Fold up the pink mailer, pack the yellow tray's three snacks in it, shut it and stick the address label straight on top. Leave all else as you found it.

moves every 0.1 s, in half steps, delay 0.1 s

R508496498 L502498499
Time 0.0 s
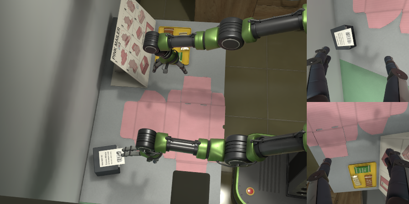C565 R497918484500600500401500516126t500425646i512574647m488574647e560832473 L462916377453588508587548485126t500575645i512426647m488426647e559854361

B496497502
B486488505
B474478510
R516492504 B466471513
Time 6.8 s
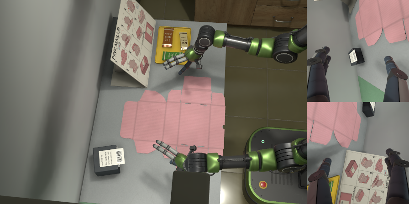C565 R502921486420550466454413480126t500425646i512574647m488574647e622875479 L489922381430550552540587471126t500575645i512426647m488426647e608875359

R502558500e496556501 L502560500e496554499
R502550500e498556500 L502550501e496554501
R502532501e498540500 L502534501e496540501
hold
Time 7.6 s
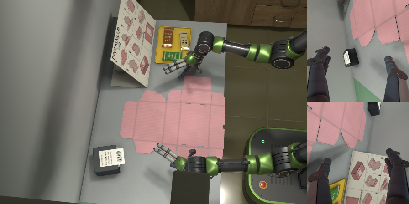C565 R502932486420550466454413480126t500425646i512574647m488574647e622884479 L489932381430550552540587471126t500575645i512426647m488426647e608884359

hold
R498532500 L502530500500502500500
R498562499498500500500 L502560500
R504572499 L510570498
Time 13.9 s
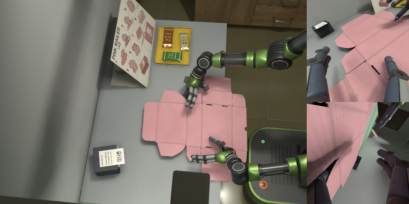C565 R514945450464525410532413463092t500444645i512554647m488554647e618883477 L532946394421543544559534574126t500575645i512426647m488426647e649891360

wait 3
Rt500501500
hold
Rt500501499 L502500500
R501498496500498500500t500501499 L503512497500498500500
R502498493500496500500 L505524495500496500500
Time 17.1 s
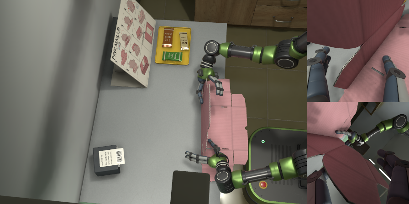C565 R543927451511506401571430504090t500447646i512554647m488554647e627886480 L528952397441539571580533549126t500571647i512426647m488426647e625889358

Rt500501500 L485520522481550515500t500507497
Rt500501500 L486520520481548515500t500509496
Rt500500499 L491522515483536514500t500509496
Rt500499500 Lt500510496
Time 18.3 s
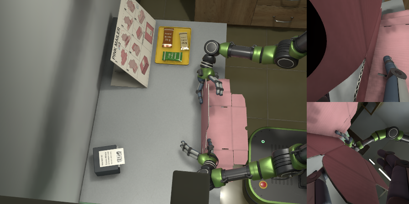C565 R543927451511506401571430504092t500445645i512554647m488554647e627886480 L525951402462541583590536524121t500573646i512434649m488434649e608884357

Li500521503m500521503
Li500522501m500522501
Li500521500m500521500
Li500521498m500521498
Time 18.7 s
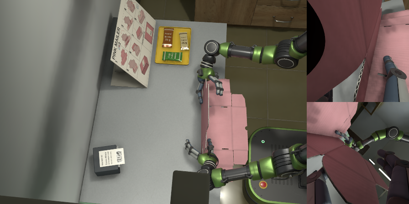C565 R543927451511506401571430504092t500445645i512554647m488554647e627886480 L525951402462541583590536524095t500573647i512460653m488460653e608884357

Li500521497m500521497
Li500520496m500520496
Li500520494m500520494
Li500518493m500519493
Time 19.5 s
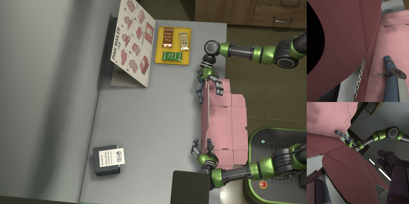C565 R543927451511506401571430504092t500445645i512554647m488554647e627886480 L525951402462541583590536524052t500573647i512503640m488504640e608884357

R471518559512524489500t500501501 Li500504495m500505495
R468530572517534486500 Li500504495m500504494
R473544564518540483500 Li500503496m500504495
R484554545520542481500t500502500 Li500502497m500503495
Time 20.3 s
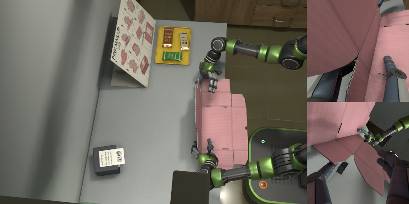C565 R539940464479523405554422469092t500445645i512554647m488554647e636889478 L525951402462541583590536524047t500573646i512507633m488512629e608884357

R572512482 Li500509492m500502494
R569504469 Li500508495m500502496
R563502454
R549500441 Li500495505m500499505
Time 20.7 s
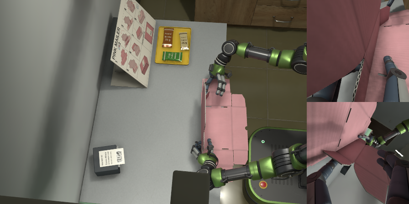C565 R550942461476525406552422465093t500444645i512554647m488554647e648891473 L525951402462541583590536524043t500573646i512513629m488513624e608884357

R536500429t500501500 Li500490508
R516500424 Li500487509
R497500422 Li500489507
R477500425t500501500 Li500498502
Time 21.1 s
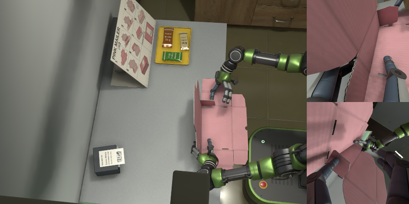C565 R554942450476525406552422465093t500444645i512554647m488554647e656891470 L525951402462541583590536524051t500573646i512501638m488510630e608884357

R467500432 Li500505497m500504497
R470498452
hold
Li500507494m500503497
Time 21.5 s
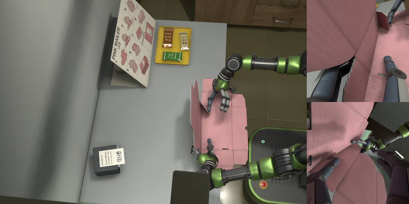C565 R550942441476525406552422466092t500445645i512554647m488554647e654891470 L525951402462541583590536524050t500574646i512503637m488510630e608884357

R500500498500502500500 Li500511491m500504495
R511498501496514493500 Li500513489m500506493
R521496503495528487500 Li500514488m500506493
R530494505491540480500 Li500512489m500505494
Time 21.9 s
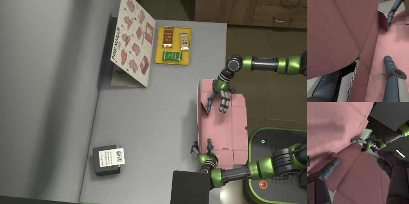C565 R551941441471525407548420464092t500445645i512554647m488554647e657891469 L525951402462541583590536524044t500574646i512511631m488514626e607884357

R534492506490544478500 Li500509492m500503497
R534490506490546478500
R534490506490546478500
R534492504490544478500t500500501
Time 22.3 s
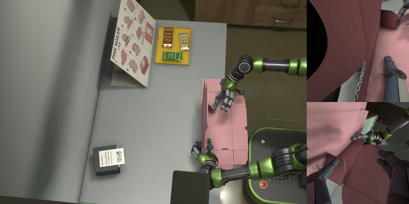C565 R556940443452525416527413459092t500445645i512554647m488554647e669890467 L525951402462541583590536524042t500574646i512515628m488515624e607884357

R534492504490544478500
R537492501490544478500t500499500
R543494491490546478500
R555498474490546478500
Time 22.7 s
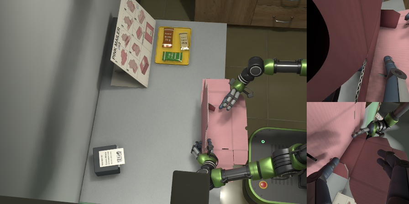C565 R561939444438528427508409459092t500445646i512554647m488554647e678888466 L525951402462541583590536524042t500574646i512515628m488516624e608884357

R571502452490546478500
R582506439490546478500t500501500
R588506431488546478500
R588506431488544478500
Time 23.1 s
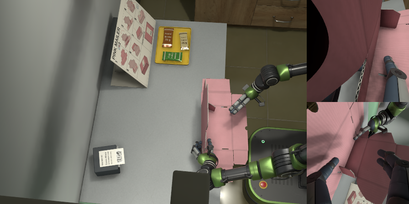C565 R574940435424534445484408465092t500445646i512554647m488554647e694882478 L525951402462541583590536524042t500574646i512515628m488515624e608884357

R584506432488544478500
R577516429488544478500
R566530426491544480500
R539556424491540480500
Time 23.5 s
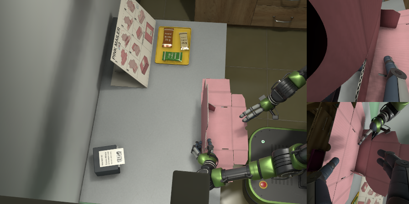C565 R585941426417540460467409475092t500445646i512554647m488554647e691880495 L525951402462541583590536524042t500574646i512515628m488515624e608884357

R507576426492536483500
R466564447495526487500
R439530470
R438482491
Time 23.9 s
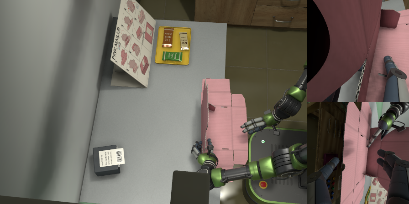C565 R584952416415546475456411487092t500445646i512554647m488554647e673886493 L525951402462541583590536524042t500574646i512515628m488516624e608884357

R452444499
R461422501
R457414500
R438424501500500500500
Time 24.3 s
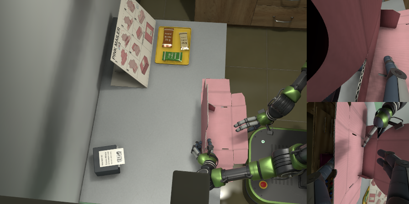C565 R577942416415547475454412487096t500441645i512554647m488554647e674887489 L525951402462541583590536524041t500574646i512515628m488516624e608884357

R422440503500500498500t500505501
R408462502502500493500t500508501
R402484502503500489500t500509501
R399510500506500484500t500509501
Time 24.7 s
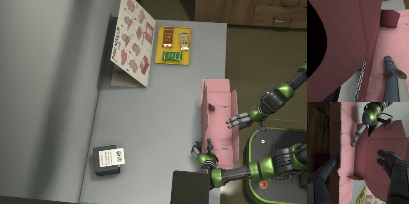C565 R565935416417551476451414486096t500441645i512554647m488554647e670889481 L525951402462541583590537524042t500574646i512515628m488516624e608884357

R405526501506500482500t500509502
R428524499505500486500t500510502
hold
R479508499
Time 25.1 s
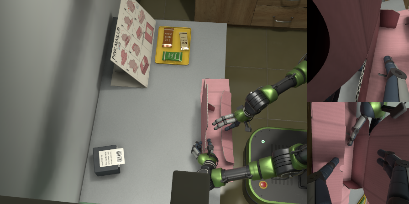C565 R554938417423560477442420484092t500445645i512554647m488554647e660891472 L525951402462541583590537524041t500573646i512515628m488516624e608884357

R489504499
R522490499498500515500
R564476501494498526500
R594476520494488526500
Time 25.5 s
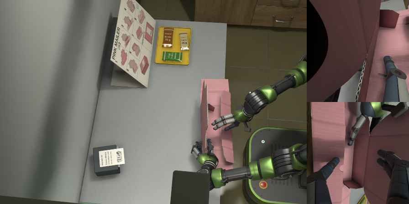C565 R557937417421557477445418485088t500449646i512554647m488554647e663891475 L525951402462541583590536524041t500574646i512515628m488516623e608884357

R604486546497476519500t500502500 Li500491507m500495506
R588498575500464508500t500499500 Li500485511m500492509
R570508590502456501500t500498499 Li500484511m500489510
R547512591505452497500t500495499 Li500485508m500491508
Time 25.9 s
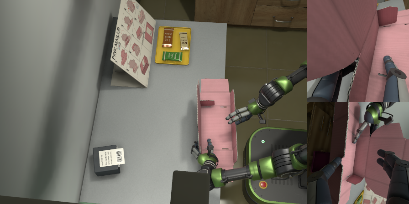C565 R572935426422551463454414478087t500450646i512554647m488554647e682886484 L525951402462541583590537524051t500573647i512502638m488508632e608884357

R530514587507452494500t500495499 Li500496502m500496503
R518514580506452492500 Li500503498m500504497
R513514577506450492500
R509514578508450492500
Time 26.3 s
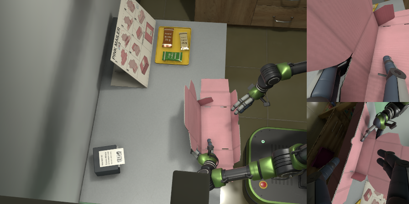C565 R577937440436555446459416463092t500445645i512554647m488554647e690884474 L525951402462541583590537524053t500573647i512498639m488507633e608884357

R507514579508450492500 Lm500507493
R503518586508450492500 Lm500510490
R498518591508452492500 Lm500513488
R497514573506464492500 Li500501499m500513487
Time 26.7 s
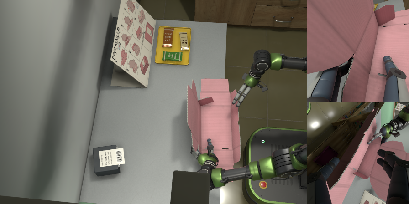C565 R578940453456559433468419450092t500445645i512554647m488554647e681887464 L525951402462541583590537523051t500573647i512500638m488510630e608884357

Lm500513487
R499504515 Lm500511488
hold
hold
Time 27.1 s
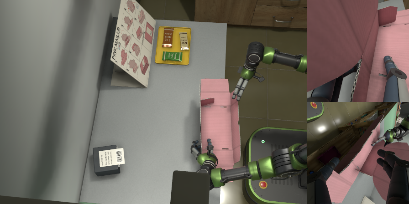C565 R578941459463561430471421446092t500445645i512554647m488554647e676889464 L525951402462541583590537523049t500574646i512500638m488516625e607884357

hold
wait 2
R495500497
R495502497
hold
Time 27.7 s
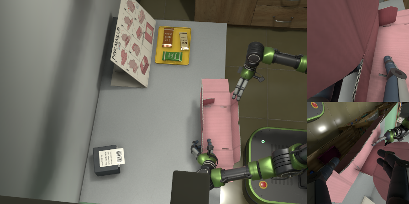C565 R578941458463561430471421446092t500445645i512554647m488554647e675889464 L525951402462541583590537523048t500574646i512500638m488516625e607884357

hold
R500500498
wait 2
R505498486499514502500
R508498473495528505500
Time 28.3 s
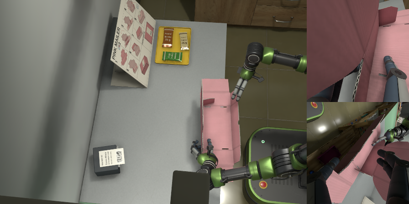C565 R577941458462561431470421446092t500445645i512554647m488554647e676889464 L525951402462541583590537523048t500574646i512500638m488516625e607884357

R512496464494540508500
R513496462494544508500
R513494460494546508500
R511496460494546508500
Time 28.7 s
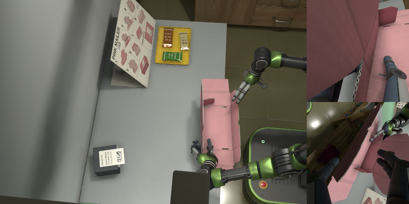C565 R579941453447558438463419455092t500445645i512554647m488554647e684886464 L525951402462541583590537523048t500574646i512500638m488516625e607884357

R511496460494546508500
R511496460492546510500
R511494460492546510500
R510494458492546508500
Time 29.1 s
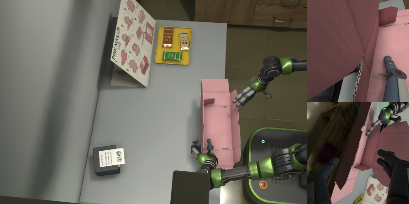C565 R580940447428553454457415470092t500445645i512554647m488554647e697881472 L525951402462541583590537523048t500574646i512500638m488516625e607884357

R509494446494546508500
R506496431494542508500
R497496406494532508500
R490496385495520505500
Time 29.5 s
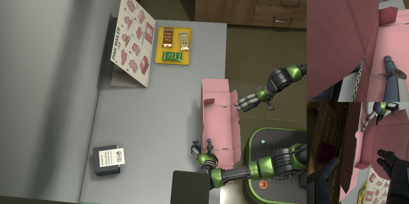C565 R581939439418549469455413482092t500445645i512554647m488554647e697880485 L525951402462541583590537523048t500574646i512500638m488516625e607884357

R487498371
R481498373
R463490408
R442480448500500498500
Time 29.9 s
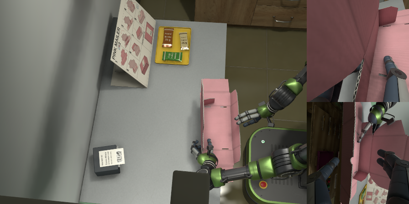C565 R578939418415546474456411486092t500445645i512554647m488554647e677886491 L525951402462541583590537523048t500574646i512500638m488516625e607884357

R424474484501500496500
R415476498502500493500
R412488501503500489500
R409502500504500484500
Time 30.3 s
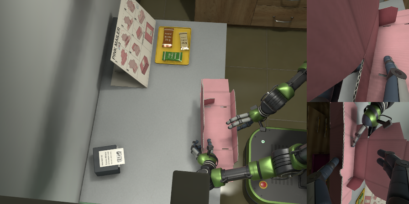C565 R566935416417549474453413486093t500444645i512554647m488554647e670889481 L525951402462541583590537523048t500574646i512500638m488516625e607884357

R411522499505500480500
R419534499505500480500
R442530500505500486500t500503501
R467518500
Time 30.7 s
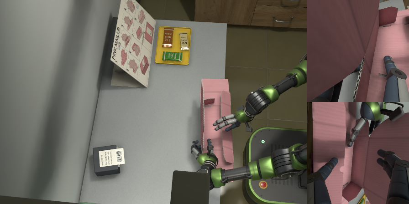C565 R554938416423559476443420483095t500442644i512554647m488554647e660891472 L525951402462541583590537523048t500573646i512500638m488516624e607884357

R479512499502500500500t500504502
R490508500499500506500t500505502
R525492500496500517500
R565476505495498528500t500506502
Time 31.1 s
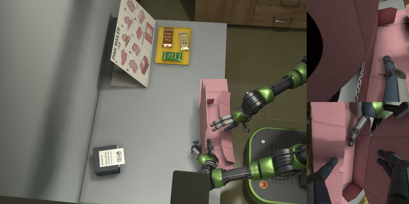C565 R554938416424561476441421483094t500443645i512554647m488554647e659891471 L525951402462541583590537523047t500572647i512500638m488517624e608884357

R594474522493488531500t500506501
R605482548495476522500
R591498577499464511500t500501500
R570508592502456501500
